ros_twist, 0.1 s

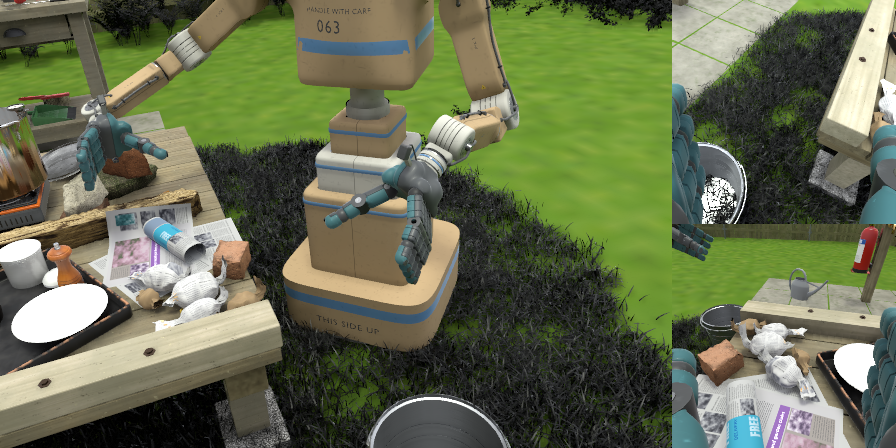R 485 -488 678, 57 80 -19, 82 -58 4, 156, tips 0 -96 181, 43 93 184, 14 93 184, -14 93 184, -43 93 184. L 606 237 654, 78 -36 -51, -34 -93 15, 156, tips 0 97 180, 43 -93 183, 14 -93 183, -14 -93 183, -43 -93 183. Camera 1421 564 1217, -77 -38 -51, -40 91 -7

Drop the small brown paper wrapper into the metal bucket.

right_twist: {linear: {x: -0.001, y: 0.000, z: 0.001}, angular: {x: 0.00, y: -0.01, z: 0.00}}
right_gripper: {position: 0.156}
right_thumb: {thumb_x: 0.000, thumb_y: 0.000, thumb_z: 0.000}
right_index: {index_x: 0.000, index_y: 0.000, index_z: 0.000}
right_middle: {middle_x: 0.000, middle_y: 0.000, middle_z: 0.000}
right_ring: {ring_x: 0.000, ring_y: 0.000, ring_z: 0.000}
right_little: {little_x: 0.000, little_y: 0.000, little_z: 0.000}
left_twist: {linear: {x: 0.000, y: 0.000, z: -0.002}, angular: {x: 0.00, y: -0.01, z: 0.00}}
left_gripper: {position: 0.156}
left_thumb: {thumb_x: 0.000, thumb_y: -0.010, thumb_z: 0.000}
left_index: {index_x: 0.000, index_y: 0.010, index_z: 0.000}
left_middle: {middle_x: 0.000, middle_y: 0.010, middle_z: 0.000}
left_ring: {ring_x: 0.000, ring_y: 0.010, ring_z: 0.000}
left_little: {little_x: 0.000, little_y: 0.010, little_z: 0.000}
